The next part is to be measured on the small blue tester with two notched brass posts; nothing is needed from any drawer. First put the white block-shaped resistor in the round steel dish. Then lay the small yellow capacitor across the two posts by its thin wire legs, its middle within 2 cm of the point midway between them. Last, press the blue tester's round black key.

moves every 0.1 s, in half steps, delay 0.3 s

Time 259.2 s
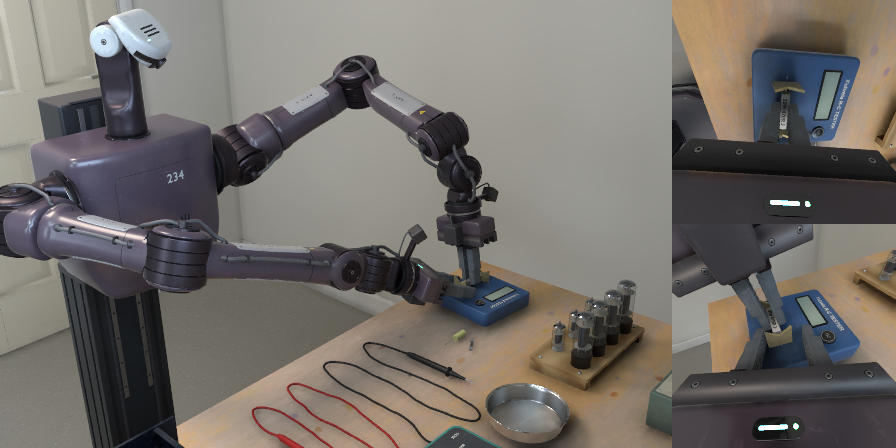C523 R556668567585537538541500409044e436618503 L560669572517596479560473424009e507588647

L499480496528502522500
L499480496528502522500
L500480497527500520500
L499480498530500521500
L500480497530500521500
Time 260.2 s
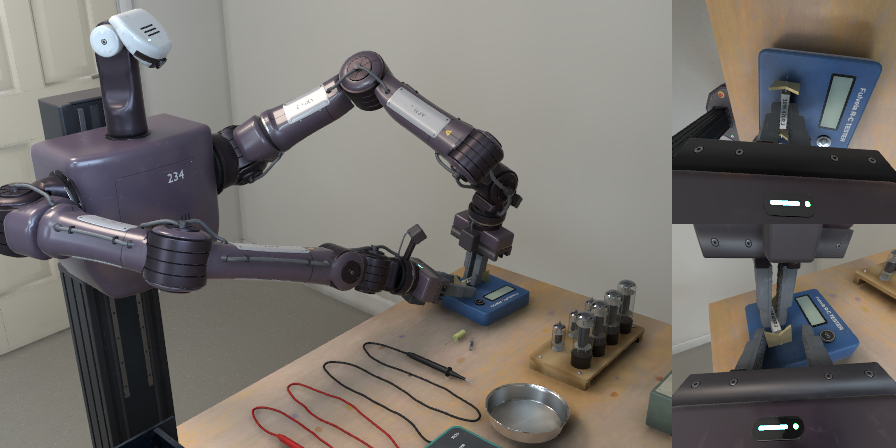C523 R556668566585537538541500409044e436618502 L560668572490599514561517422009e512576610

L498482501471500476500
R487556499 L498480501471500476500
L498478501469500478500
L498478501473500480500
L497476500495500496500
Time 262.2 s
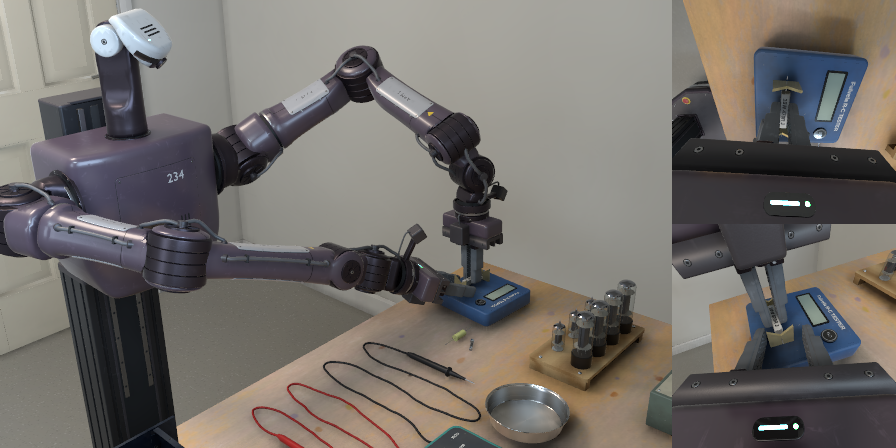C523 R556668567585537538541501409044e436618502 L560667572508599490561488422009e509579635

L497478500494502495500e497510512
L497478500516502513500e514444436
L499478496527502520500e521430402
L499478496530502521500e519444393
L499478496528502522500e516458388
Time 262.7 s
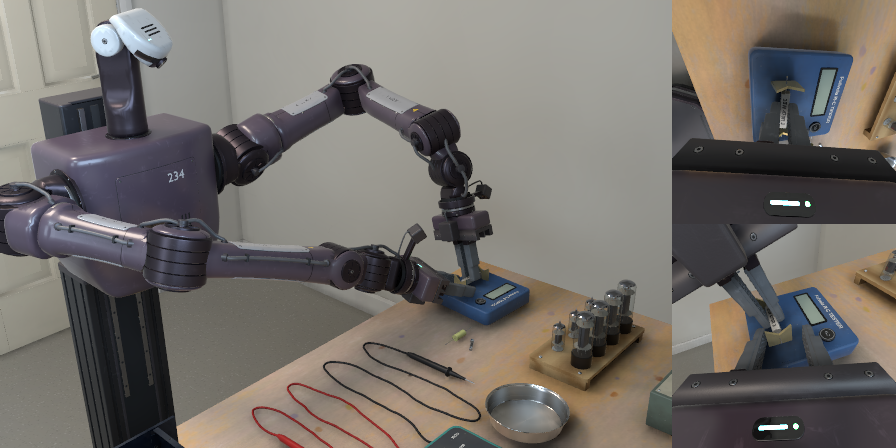C523 R556668567585537538541501409044e436618502 L560667573514597481561476424009e507585644

R490558500 L499478496528502522500e511472381
L499480496528502522500e508484377
R488558501 L499480496523502518500e503494390
L499480496504500502500e498496477
L499480498481500484500e494494571
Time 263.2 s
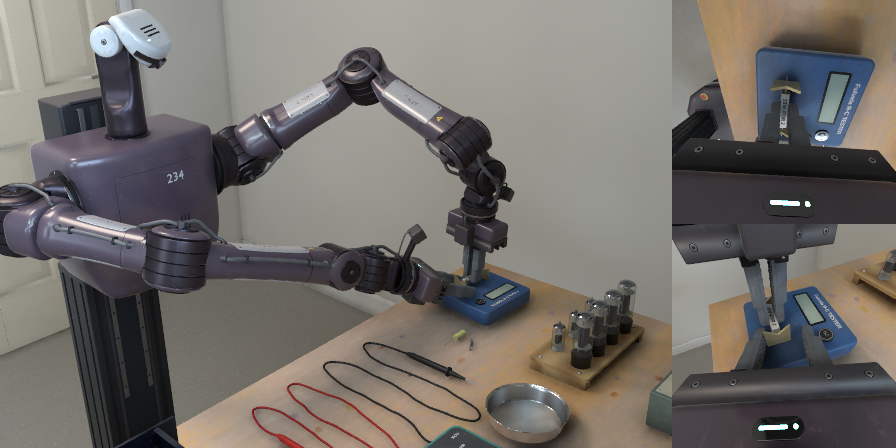C523 R556668567585537538541501409044e436618502 L560667573492599510561513422009e512576614

L498480501469500478500e489500611
L498482501470500479500e487512603
L497480500482500488500e492510557
Le496502515
R488558501 Le499496498
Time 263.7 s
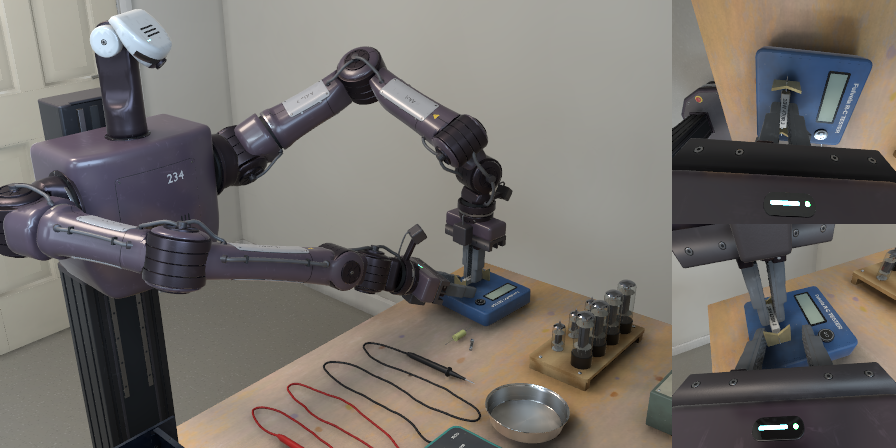C523 R556668566585537538540501409044e436618502 L560667572503600497561496421009e510578629

Le499494496
Le499494496
Le499494496
hold
R488562501 L496486498
R487564502 L498510497497500500510
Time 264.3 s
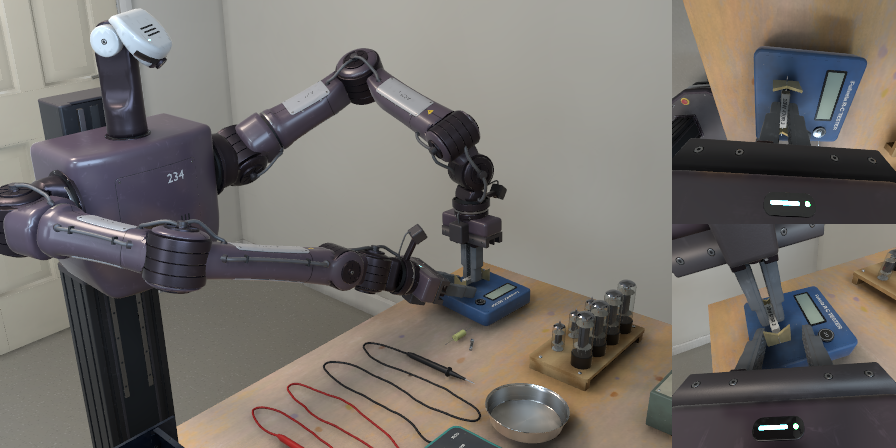C523 R556668566585537538541501409044e436618502 L560667572505600495561493421009e510579631

L498510497500500500506
hold
R490560497 L500508503
R495560496 L502512506
L502512506
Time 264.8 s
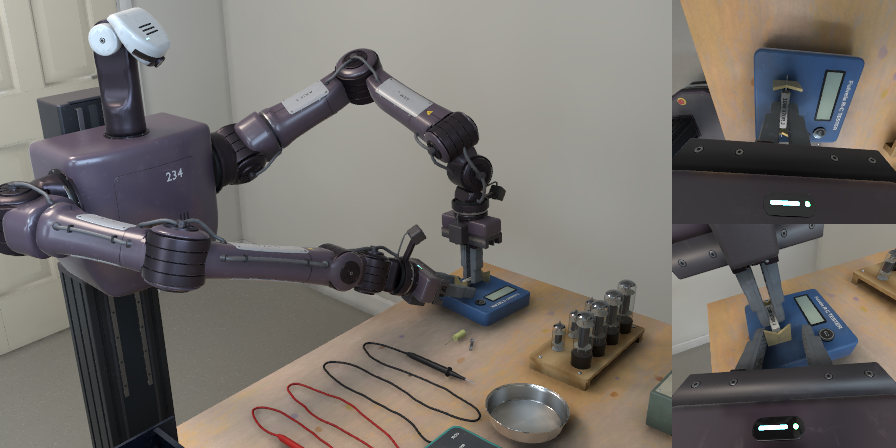C523 R556668567585537538541500409044e436619503 L560667571505600493561491421019e510579631

L502512503
R490560497 L501510502
L503508500
R492560496
hold
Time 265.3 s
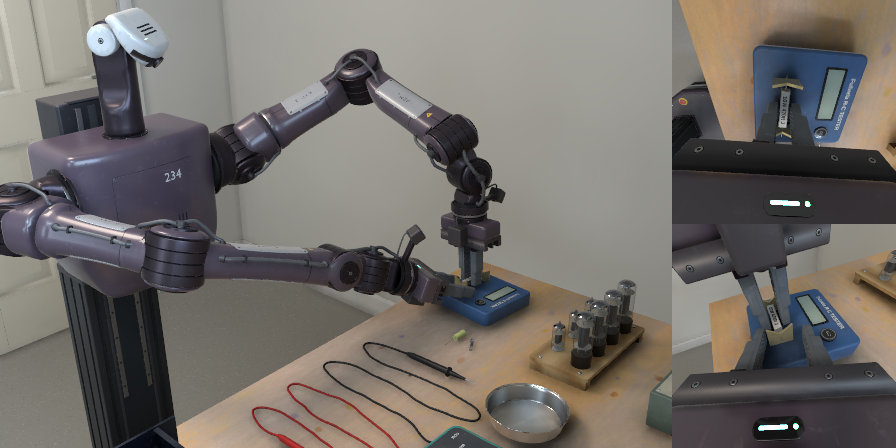C523 R556668567585536538541500409044e436619503 L560669572505600494561492421015e511580631

hold
hold
L504500502
L505500504500498500485
L505502504
hold
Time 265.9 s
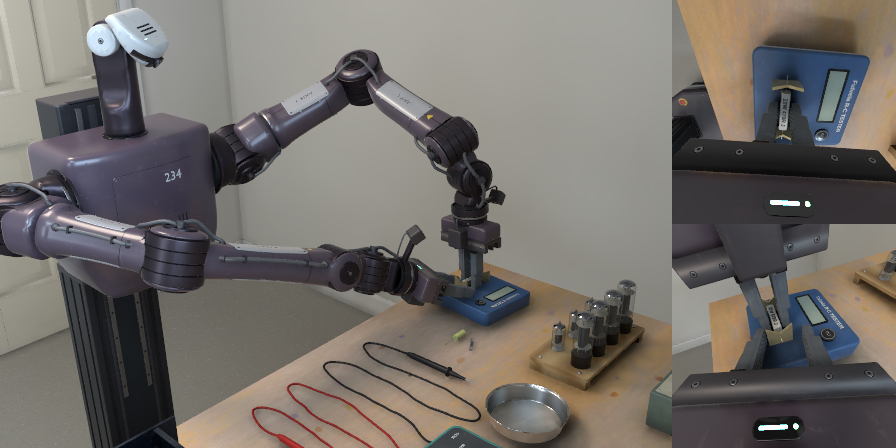C523 R556668567585536538541500409044e436619503 L560670572505600494561493421015e511580631

hold
L501502502
hold
L501502502497500500500
L502496503486500490500
L503492500480500485500
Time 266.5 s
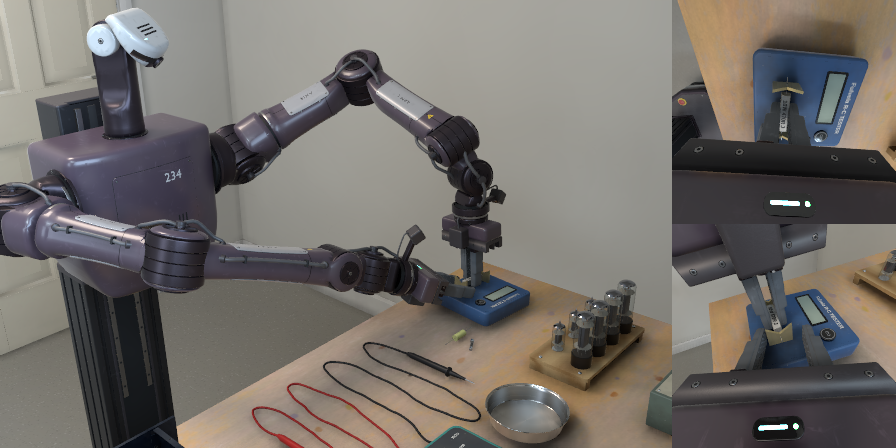C523 R556668567585536538541500409044e436619503 L560669572505600494562492422009e511580631

L502492503496500498500
L501492504519500516500
L500492503529500524500
L500490503530500525500
L501490504531500522500
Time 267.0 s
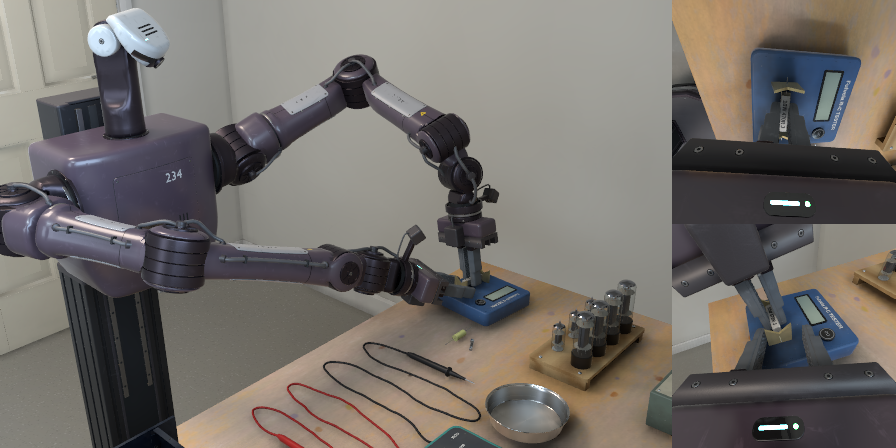C523 R556668567585536538541500409044e436619503 L560669572509599489561486422009e510580633

L500490503526500519500
L501490502506500501500
L503490500483500483500
L504490502473500475500
R490560500 L504490502471500476500
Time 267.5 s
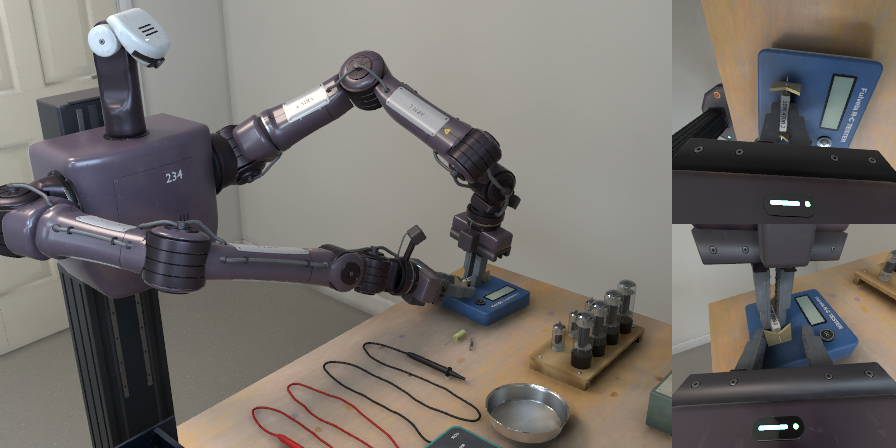C523 R556668567585536538541500409044e436618503 L560669573488598514561518423009e512577611

L503490500471500476500
L504490499471500476500
L504490499469500478500
L503490500474500481500
L501490502496500498500
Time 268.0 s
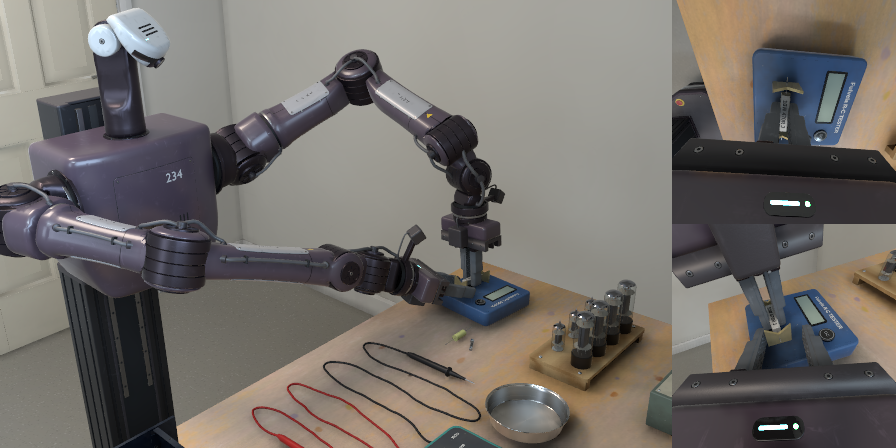C523 R556668567585536538541500409044e436619503 L560669572511599487561483423009e509584641

L500490503516500516500
L501490502528502522500
R489560495 L500490503529502524500
L500490503531500522500
L501490504531500522500
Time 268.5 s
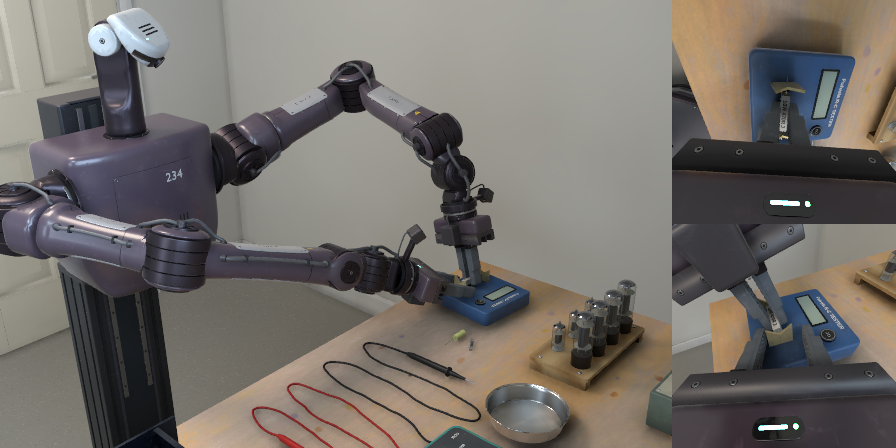C523 R556668567585536538541500409044e436619503 L560669572513598483561479423009e509582639

L500490503531500522500
L500490503527500517500
L501490502506500501500
L503490500483500483500
L503490500473500475500
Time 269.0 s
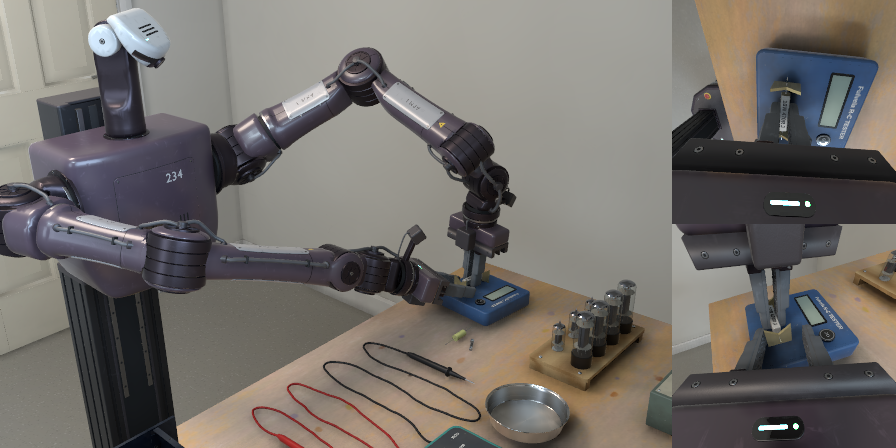C523 R556668567585536538541500409044e436619503 L560669573490599511561515422009e512577609

R489560498 L503490500471500476500
L504490499472500478500
L504490499472500478500
L504490499471500476500
L503488498473500480500
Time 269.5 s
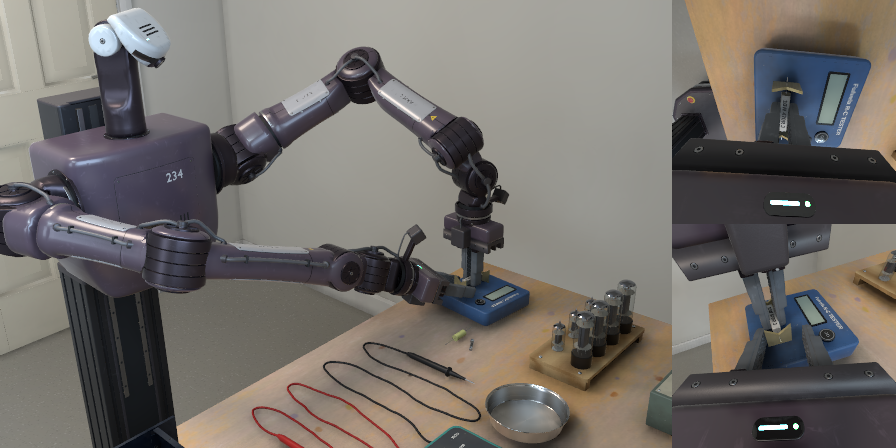C523 R556668567585536538541500409044e436619503 L560669572506600493562490422009e509580635

L503490500495500496500
L501490502518500514500
R490560493 L501490502529502524500
L501490502529502524500
L501490502531500522500
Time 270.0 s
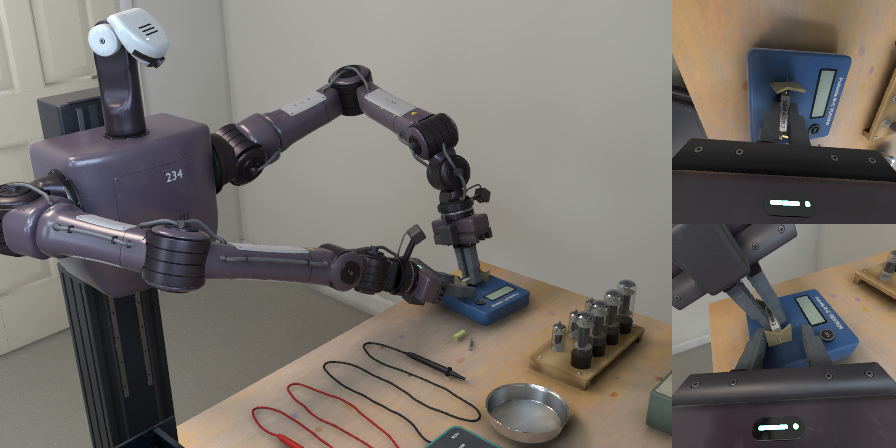C523 R556668567585537538541500409044e436619503 L561669572518596478560472425009e508585644

R489560498 L500490503531500522500
L500488503531500522500
L501488502527500517500
L503488500506500501500
L504490499483500483500
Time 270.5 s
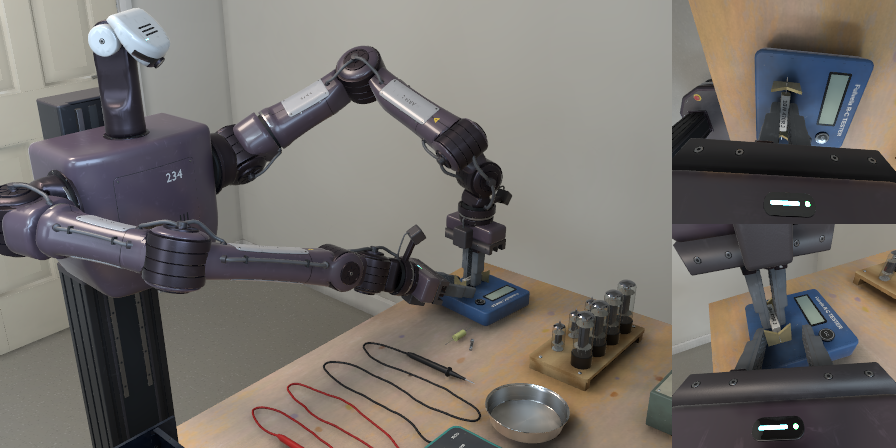C523 R556668567585536538541500409044e436619503 L560669573494600506562509422009e512576614

L504490499471500474500
R490560500 L504488499470500475500
L504488499471500476500e485534606
R490560497 L503488498471500476500
L503488498469502478500
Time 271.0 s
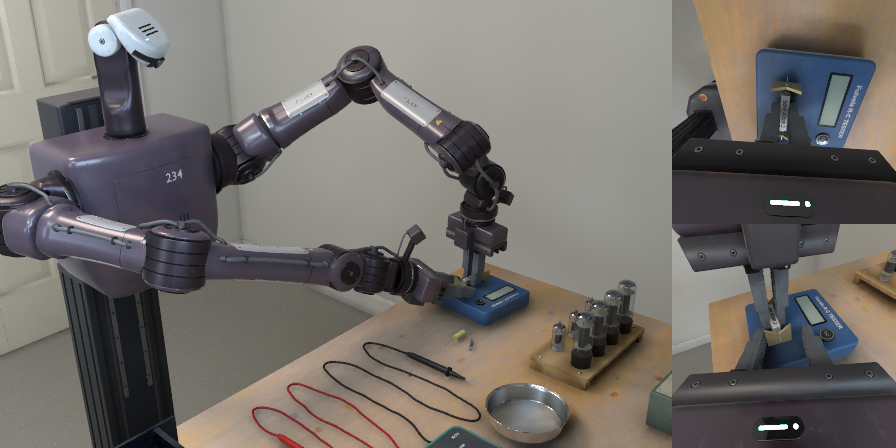C523 R556668567585536538541500409044e436619503 L560669573501600498562498422009e510578629

L503488498473502480500
L502488499495500496500
L501490502518500514500
L500490500529502524500
L500488500529502524500
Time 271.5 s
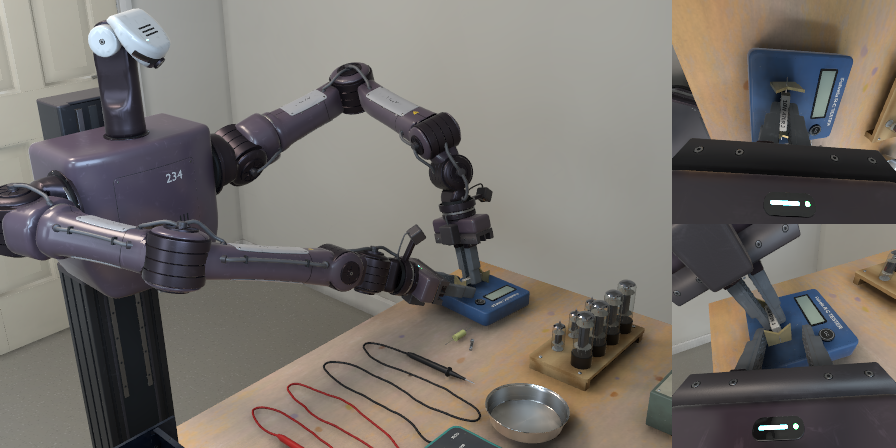C523 R556668567585537538541500409044e436619503 L561669572521594475559467426009e506589649

L501488502528500522500
L501488502530500521500
L501488502531500522500
L500488500527500517500
L502488499504500499500
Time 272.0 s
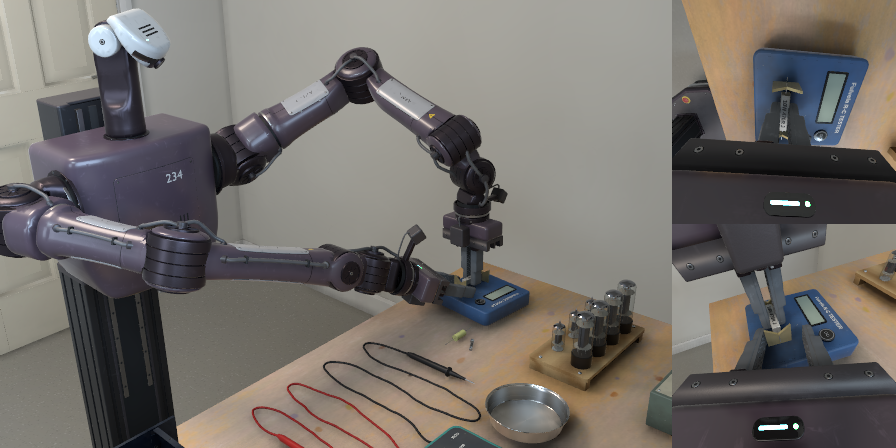C523 R556668567585536538541500409044e436619503 L560669573498600500562501422009e511577621

L502488499483500483500
R489560498 L504488499473500475500
L504488499471500476500
L503488498471502476500
L503488498468502476500
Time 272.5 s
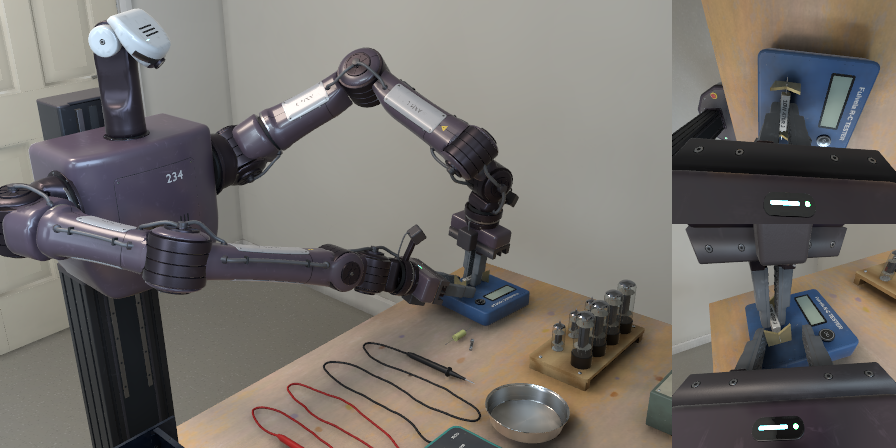C523 R556668567585536538541500409044e436619503 L560669573496600505562506422009e511577623

L503488498468500476500
R489560495 L503488498473500480500
L502488499493500497500
L500488500516500516500
L500488500529502524500
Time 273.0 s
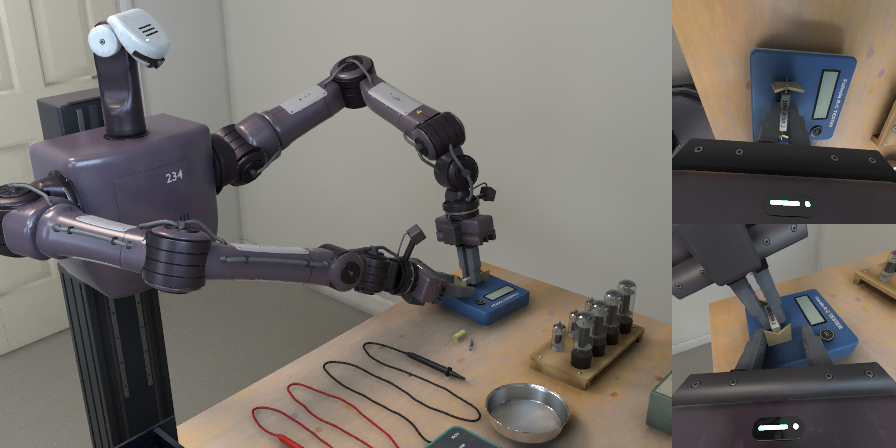C523 R556668567585536538541500409044e436619503 L561669572519595477559470425009e506590650

L500488500528502522500
L502488499515500511500
L502488499
R490560497 L502488499500500497500
hold
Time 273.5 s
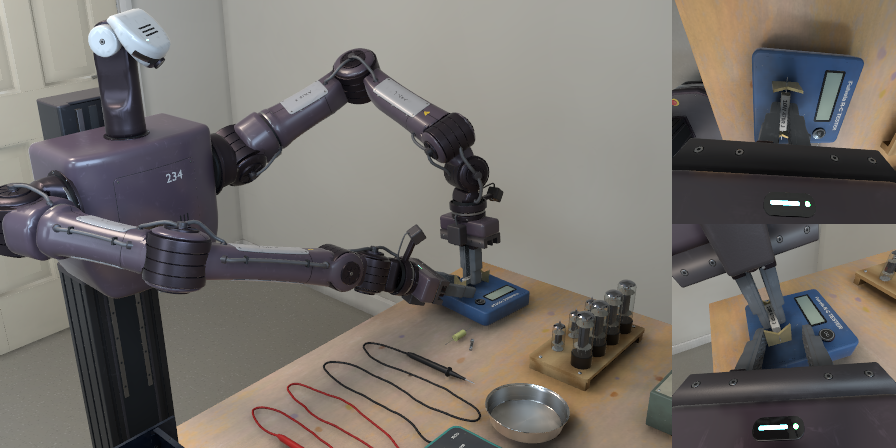C523 R556668567585536538541500409044e436619503 L560669573504600493562492422009e510578631

L502488499503500500500
L501490502514500510500
L500490503524500517500
R489560495 L500490503530500521500
L501490502527500517500
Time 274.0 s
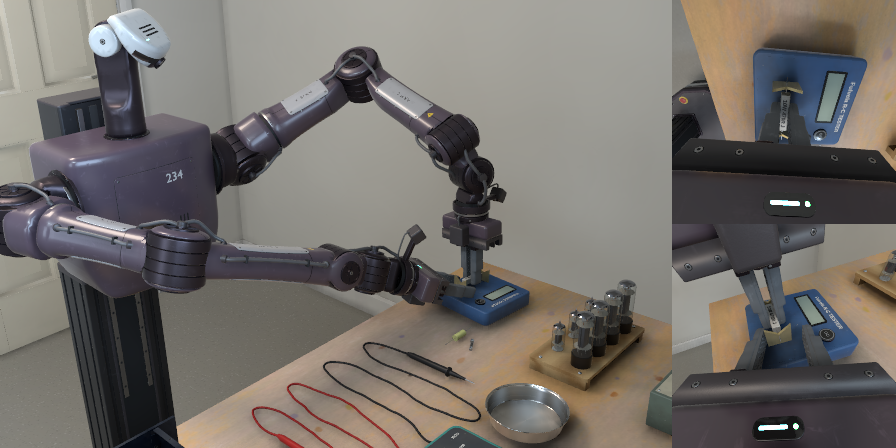C523 R556668567585537538541500409044e436619503 L560669573502600496562495422009e510577626

L501490502506500501500
L503490500483500483500
L503490500473500475500
R490560497 L503490500471500476500e489522611
L503490500471500476500
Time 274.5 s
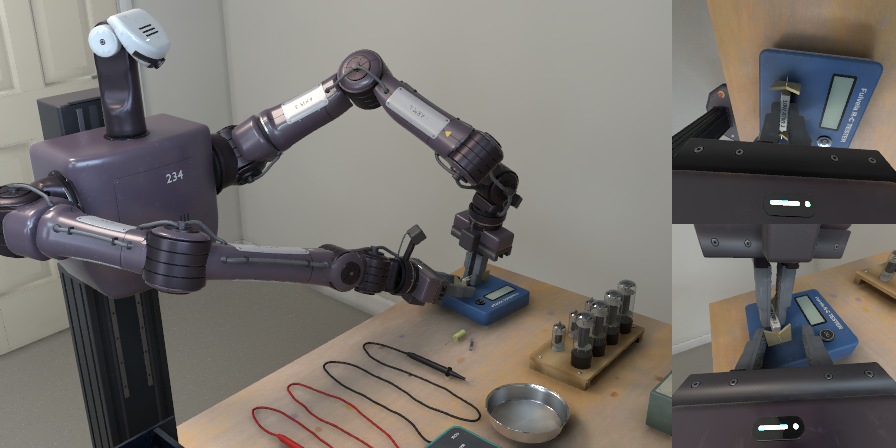C523 R556668567585536539541500409044e436619503 L560669573491599510562513422009e511576617

L503490500471500476500
R489560495 L503490500469500478500
L502490499473502480500
L502490499495502496500
L501490502519500516500
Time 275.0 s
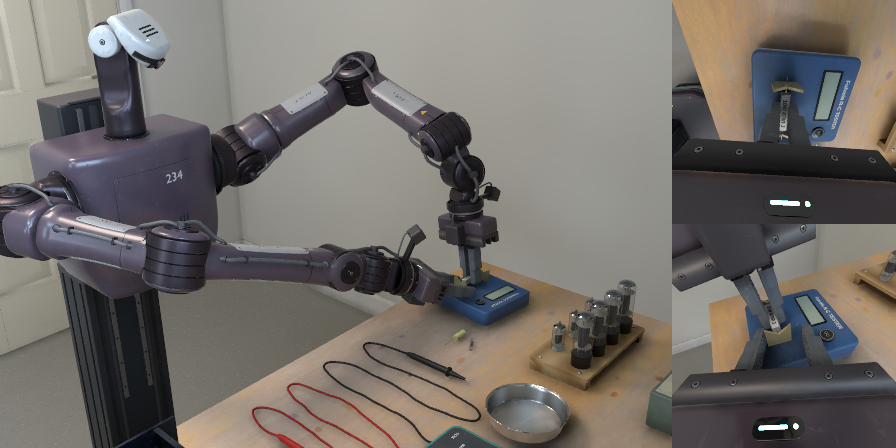C523 R556668567585536538541500409044e436619503 L561669572515597482560477424009e507587646

L501490502529500524500
L501490502529500524500
L500490503528500522500
L500490503530500521500
R490560497 L500490503531500522500
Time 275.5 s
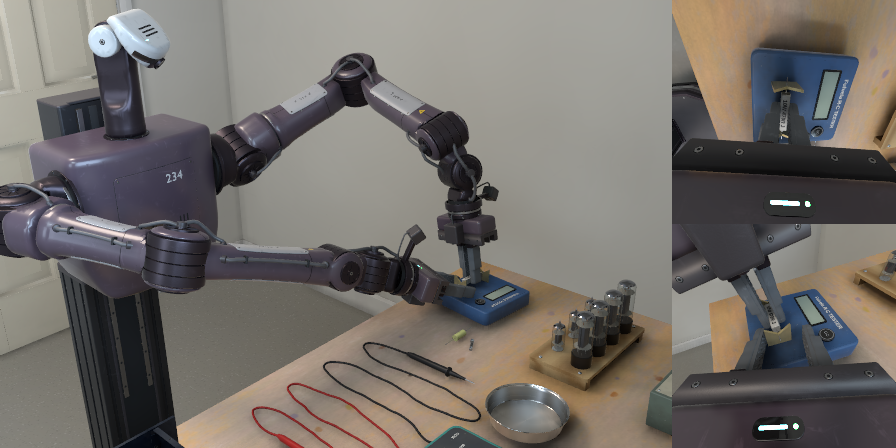C523 R556668567585536538541500409044e436619503 L560669573507599490562487422009e510579633

L500490503527500517500
L500490500506500501500
L503490500483500483500
L503490500473500475500
L503490500471500476500
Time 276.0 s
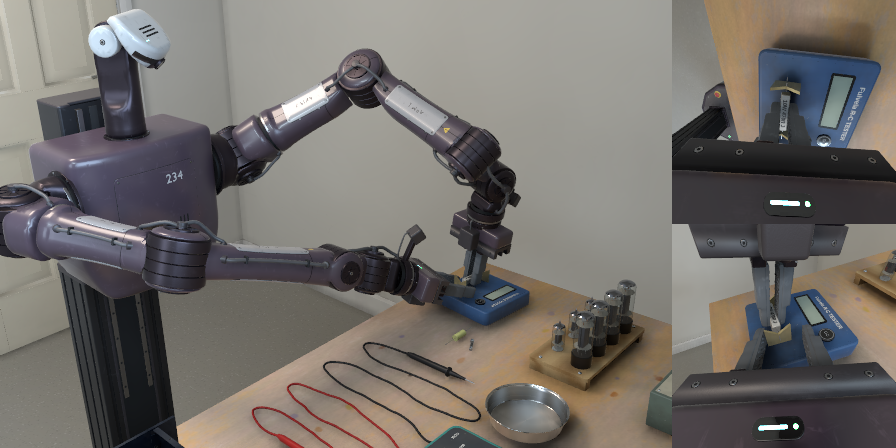C523 R556668567585536539541500409044e436619503 L560668573488598514561518423009e512576611

L503490500471500476500
L502490499471500476500
L502490499469502478500
L502490499473502480500
L502490499493500497500
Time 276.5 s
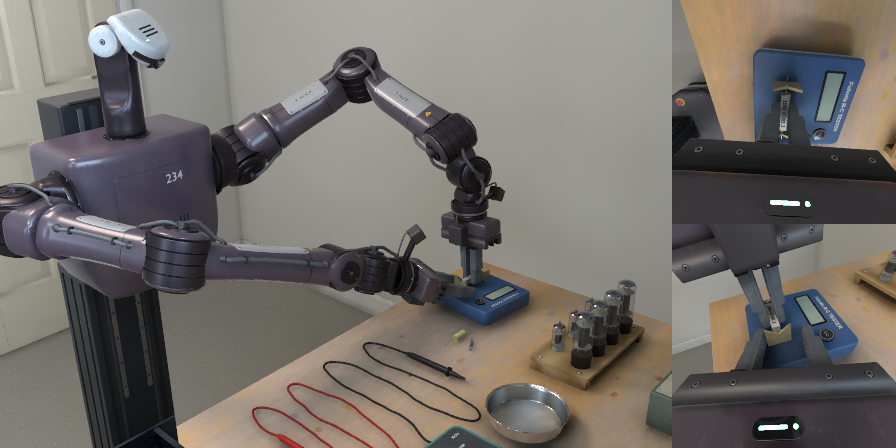C523 R556668567585536538541500409044e436619503 L560668573511599488561484423009e508582641

R489560495 L501490502519500516500
L500490500529500524500
L500490500529500524500
L500490503530502521500
R490560497 L500490503530500521500
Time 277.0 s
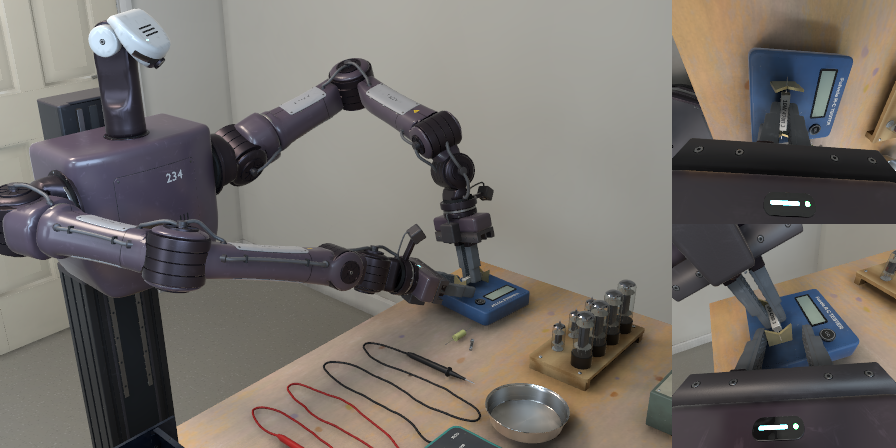C523 R556668567585536538541500409044e436619503 L560668573512598484561480423009e508581638

L500490503531500522500
L500490500527500517500
L500490500506500501500
L502490499483500483500
L503490500471500476500e494508615
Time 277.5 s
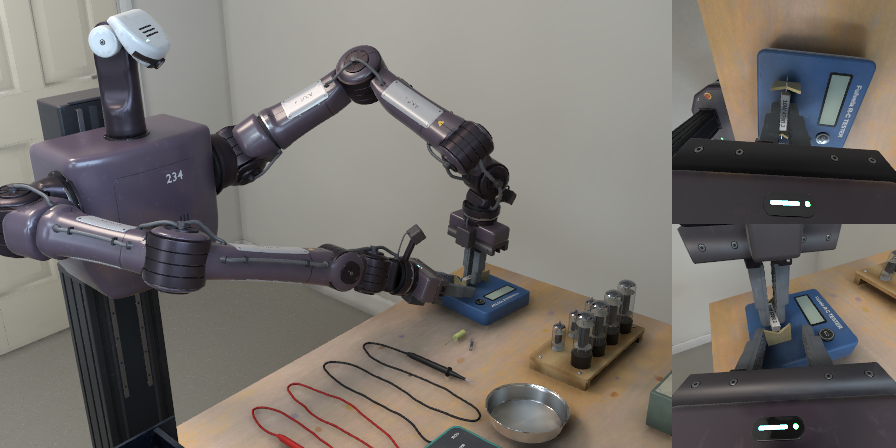C523 R556668567585536538541500409044e436619503 L560668573489599512561516422009e511576608

L503490500471500476500e490522613
R490560497 L502490499471500476500
L502490499469500478500
L502490499469502478500
L502490499474502481500
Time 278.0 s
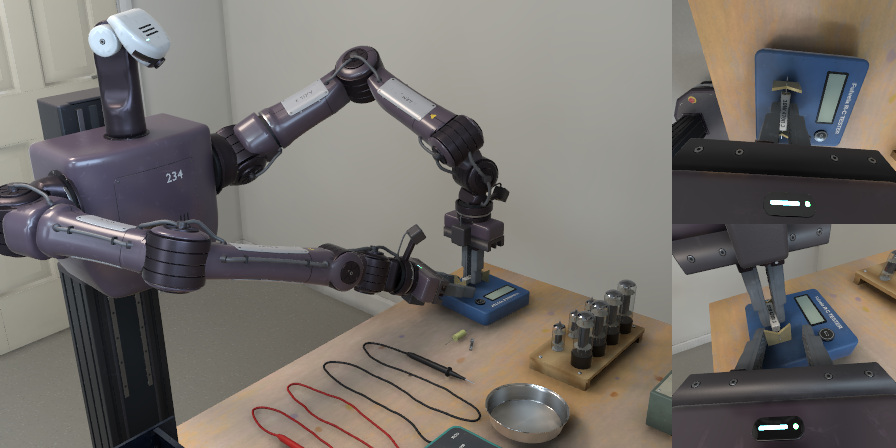C523 R556668567585536538541500409044e436619503 L560668573506600493562491422009e509580635

L502490499494500499500
L500490500516500516500
R491560494 L500490500528502522500
L500490500529502524500
L500490503531500522500
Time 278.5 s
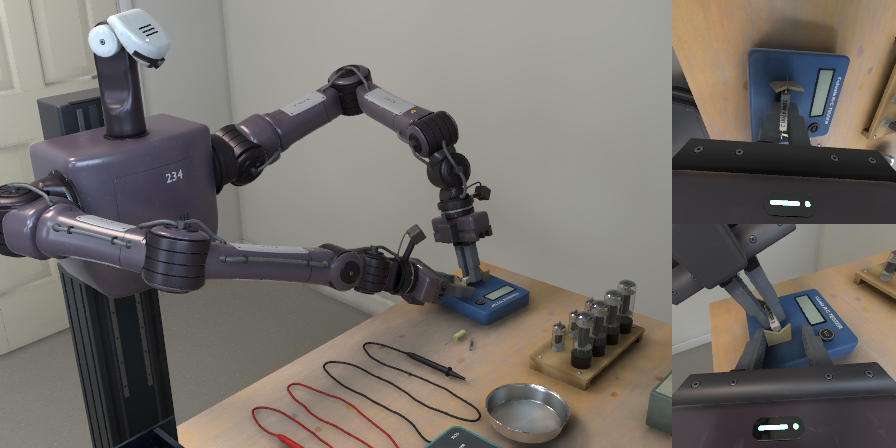C523 R556668567585537538541500409044e436619503 L561668573517596478560472425009e507585644

L500490503531500522500
R489560495 L500490503531500522500
L500490500527500517500
L500490500504500499500
L502490499482500481500
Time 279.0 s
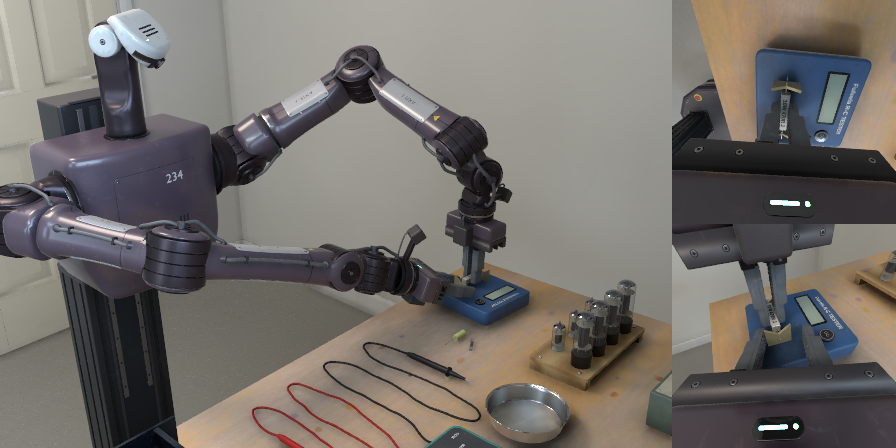C523 R556668567585536538541500409044e436619503 L560668573493600507562509422009e511576614

L503490500471500476500
R490560497 L503490500471500476500
L502490499471500476500
R489560495 L502490499469500478500
L502490499469500478500
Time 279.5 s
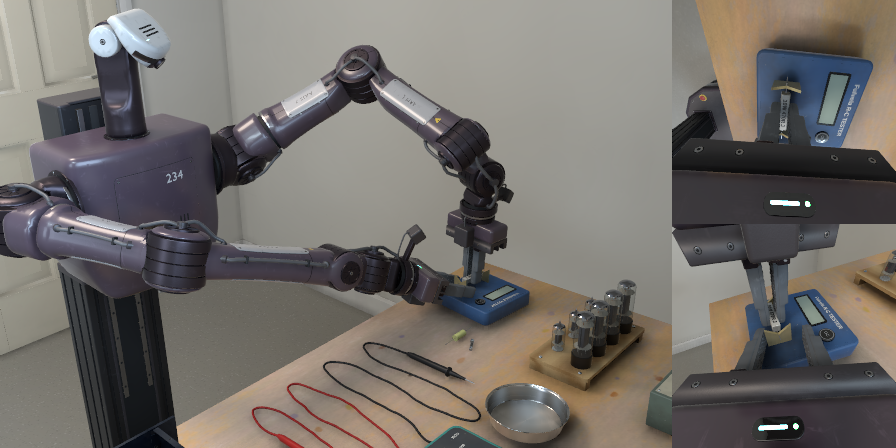C523 R556668567585536538541500409044e436619503 L560668573501600499562498422009e510578629

L502490499474502481500
L502490499494502499500
L500490500516500516500
L500490500528500522500
L500490500531500522500
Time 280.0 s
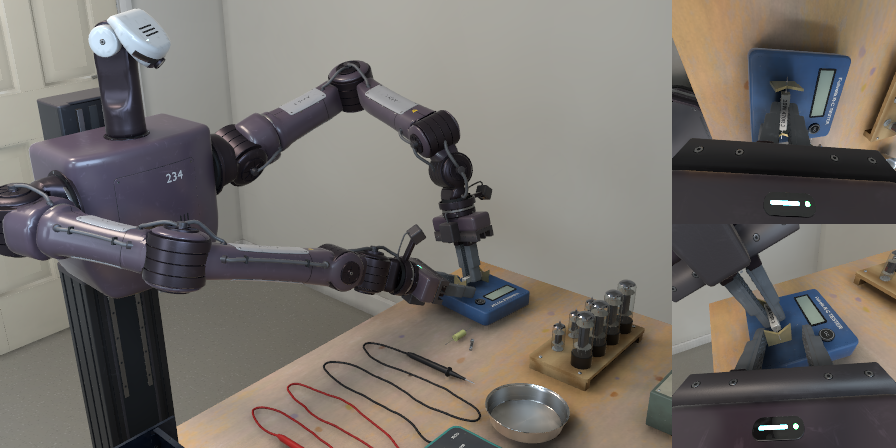C523 R556668567585536538541500409044e436619503 L561668573520595475559467426009e506588649

L500490500531500522500
L500490503530500521500
L500490503530500521500
L500490500526500519500
L500490500506500501500
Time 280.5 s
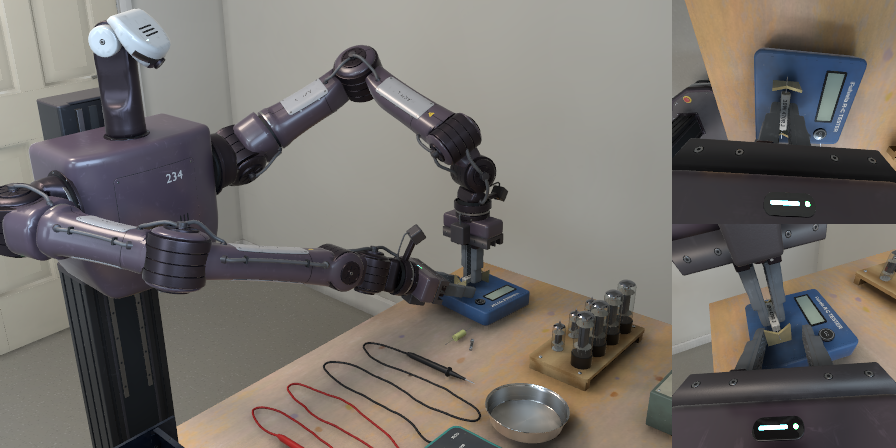C523 R556668567585536538541500409044e436619503 L560668573498600501562502422009e511576620

L502490499482500481500
L503490500471500474500
R490560497 L502490499472500478500
L502490499484500487500e494516561
hold
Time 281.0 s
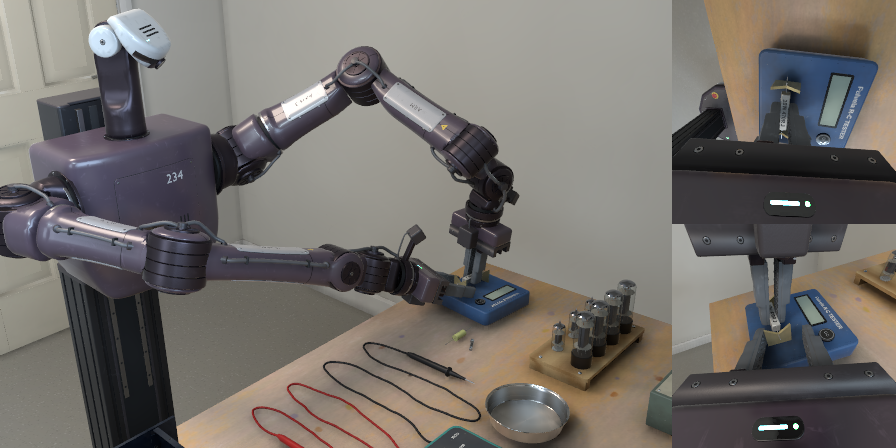C523 R556668567585536538541500409044e436619503 L560668573497600504562505422009e510576623

R489560495 L500490497
hold
L500490497496500498500
L502490499486500490500
L502490499474500481500
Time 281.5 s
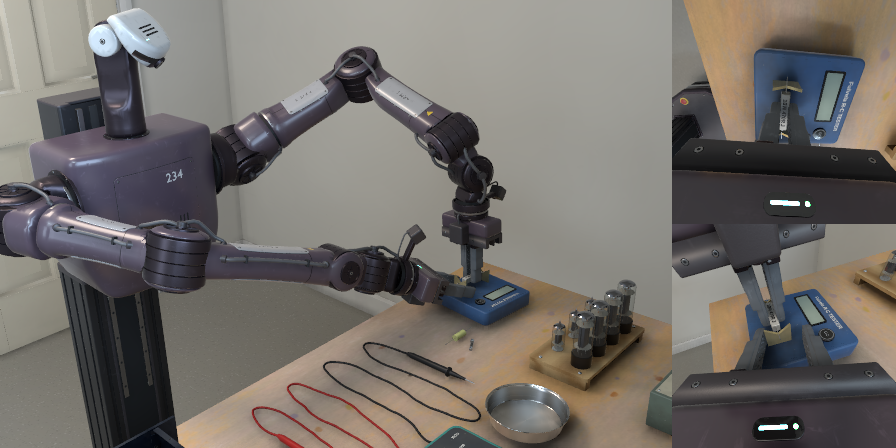C523 R556668567585536538541500409044e436619503 L560668573505600495562493422009e510578631

L503490500469500478500
R490560497 L502490499473500480500
L500490500495500496500
L500490500519500516500
R491560494 L500490500529502524500
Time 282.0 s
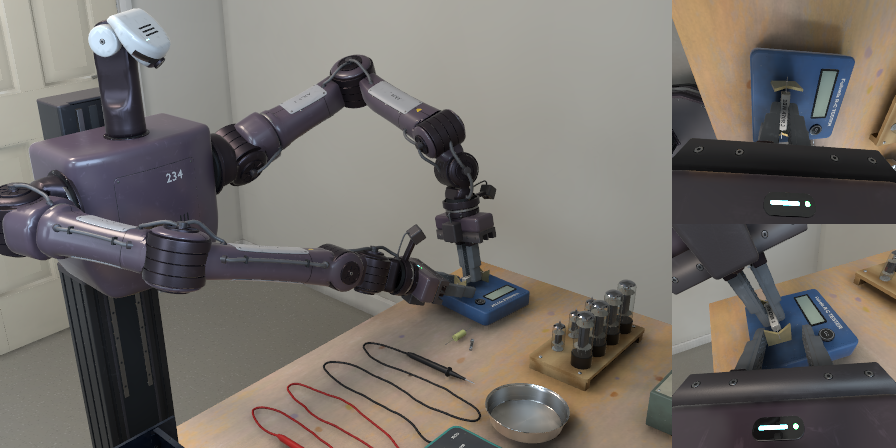C523 R556668567585536538541500409044e436619503 L561668573519595477559470425009e506590651

L500490500529502524500
L501490502531500522500
L500492503532500521500
R489560495 L497500502531500522500
L500508503527500520500
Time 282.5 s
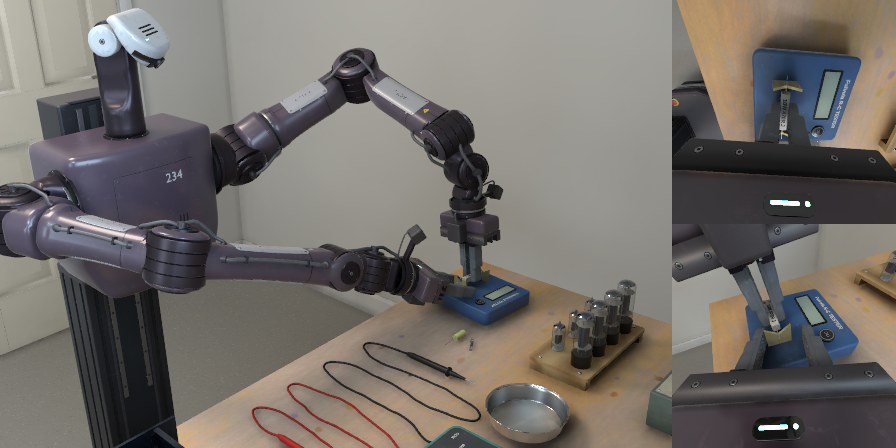C523 R556668567585536538541500409044e436619503 L560667573502600494562494422009e510576627

L501506502505500504500
L501502502482500486500
L501500504472500478500
L503502500469500478500
L505502497469500478500
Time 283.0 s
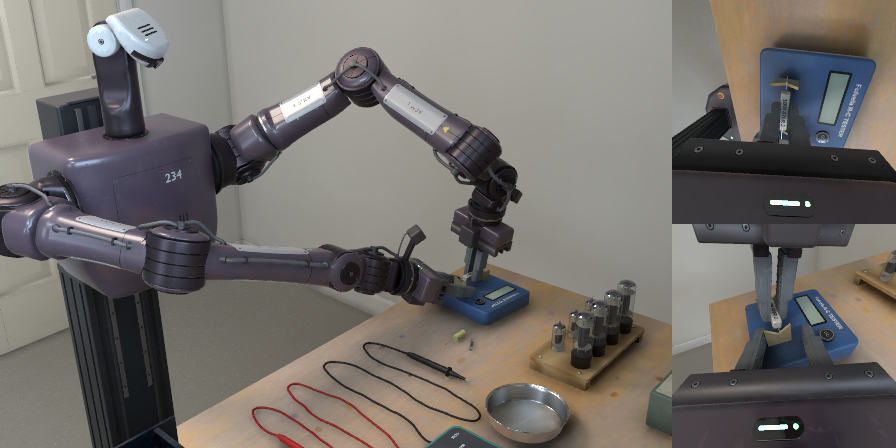C523 R556668567585536538541500409044e436619503 L560666573492599511561513422009e511575616

L505502497471500476500
L503502498471500476500e481570604
L502502499473500480500
L503502500496500498500
L503504500519500516500
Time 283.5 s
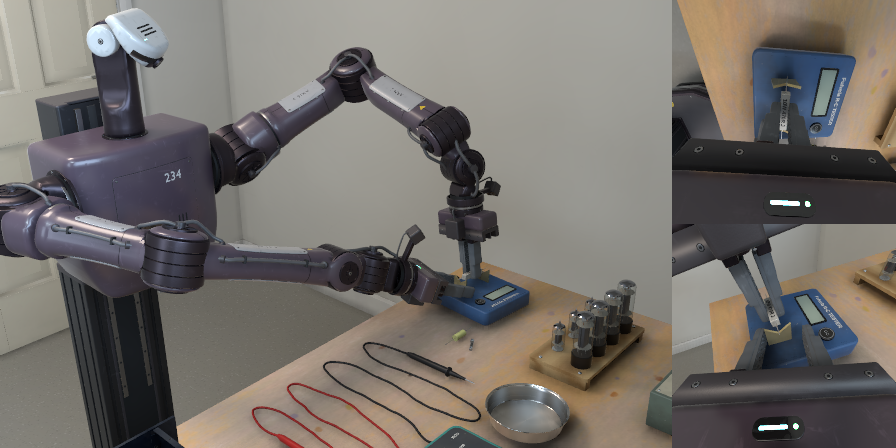C523 R556668567585536538541500409044e436619503 L560666573515597482560476424009e507586646

L502504496529500524500
L500502497529500524500
L500500500518500514500
hold
hold
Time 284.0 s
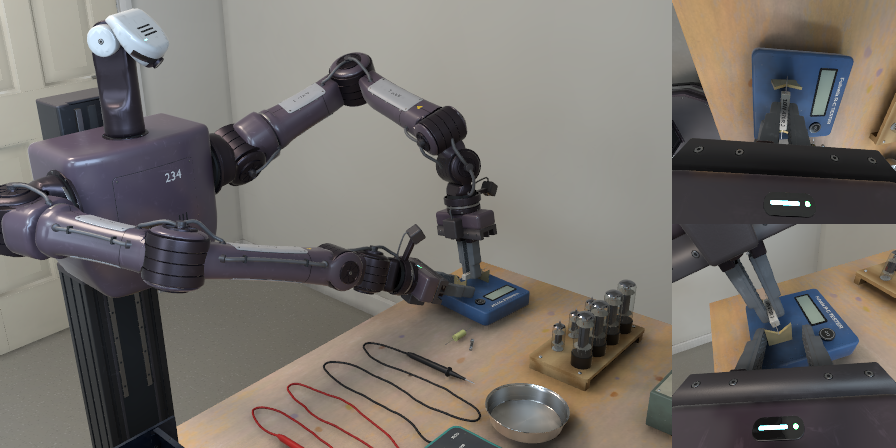C523 R556668567585536538541500409044e436619503 L560666573509599489561486422009e509579634

L503502500
L503502498504500502500
L503502500514500510500
L501502502524500520500
L501500502529500524500
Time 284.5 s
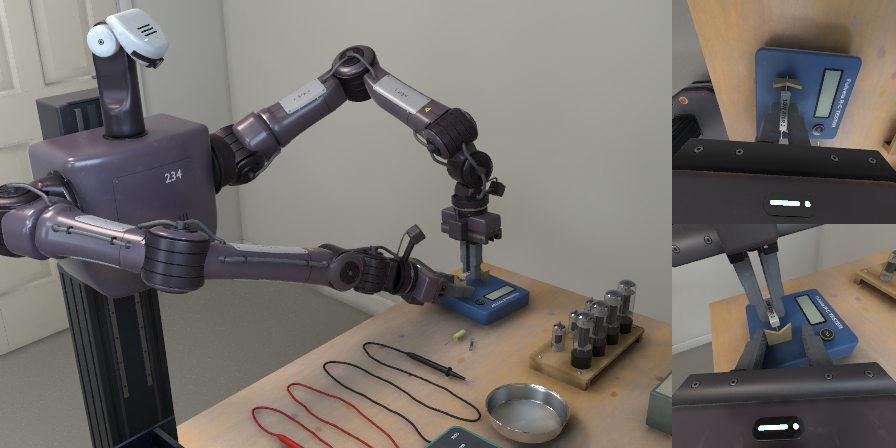C523 R556668567585536538541500409044e436619503 L560666573505600494562492422009e510577630

L502500499527500520500
L502500499505500504500
L503500500481500487500
L503498505469500478500
L504500502468500476500
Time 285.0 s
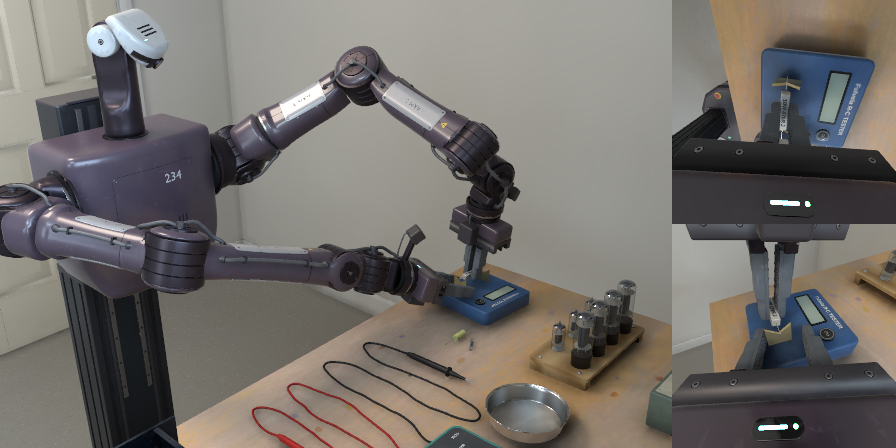C523 R556668567585536539541500409044e436619503 L560666573489598515561519423009e511575609

L503502498468500476500
L504502495471500476500
L505500497471500476500
L503500498474500481500
L500500500496500498500
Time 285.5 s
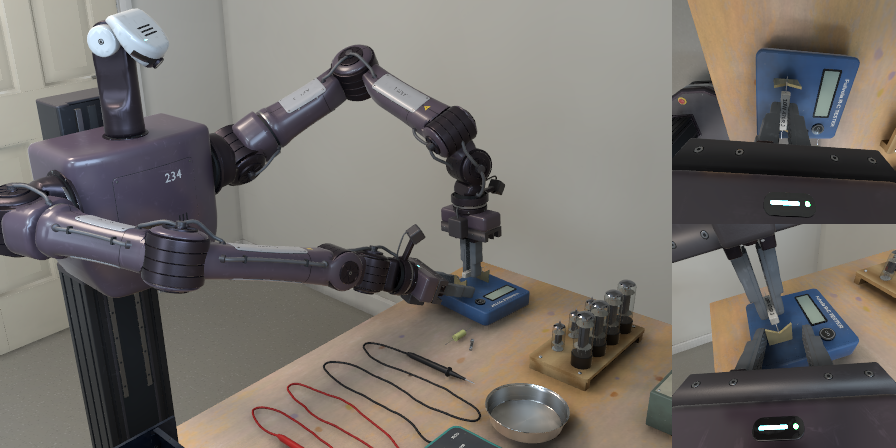C523 R556668567585536538541500409044e436619503 L560665573510599487561483423009e507581641

L501500502519500513500
L503500498531500522500
L502502496529500524500
L500502497518500514500
hold
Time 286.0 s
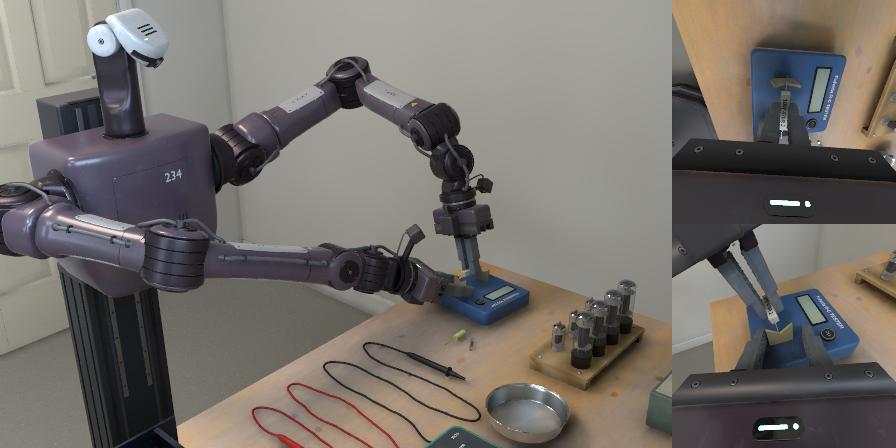C523 R556668567585537538541500409044e436619503 L560664573514598483560478423009e508580639

hold
hold
hold
Re501530509
Re496552505
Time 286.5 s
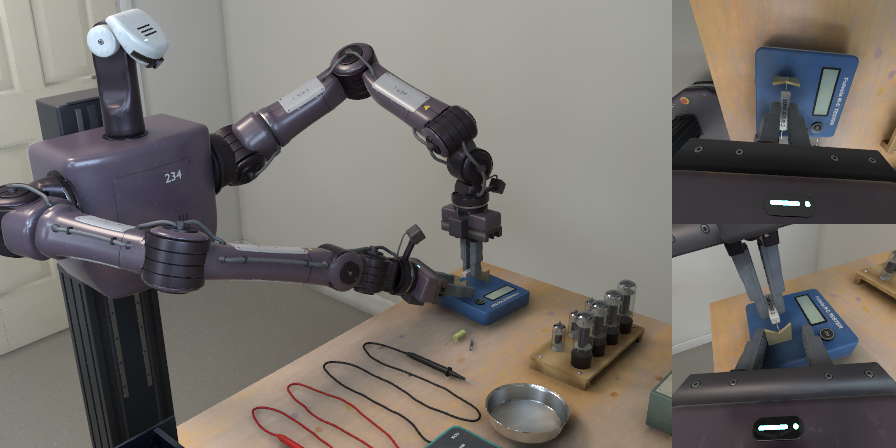C523 R556668567585536538541500409044e436619503 L560664573505600494562492422009e509576631

Re492560506
Re491560511
R492560496e492560516
Re490560520
Re490558524
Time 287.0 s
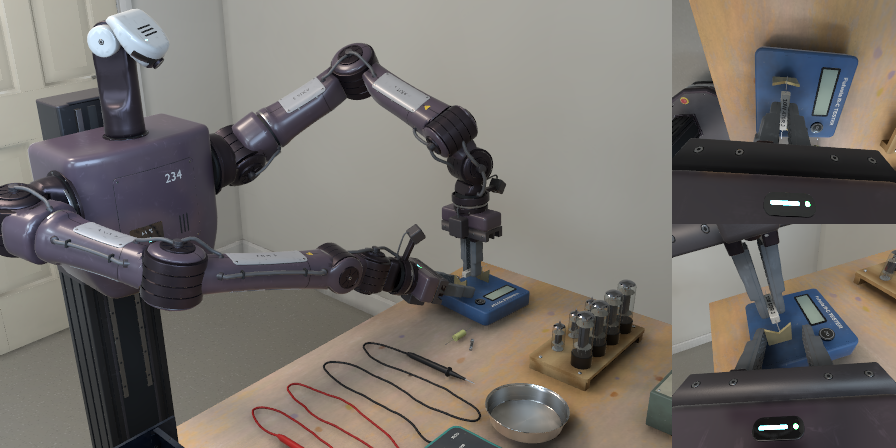C523 R556668567585537538541500409044e433630502 L560664573505600494562492422009e509576631

Re489554530
R493552493e490544527 L502496499
R484528487e492520503 L502478499496500498500
R470502479e491502477 L504462499491500491500
R447478471e476500453 L503462498487500482500
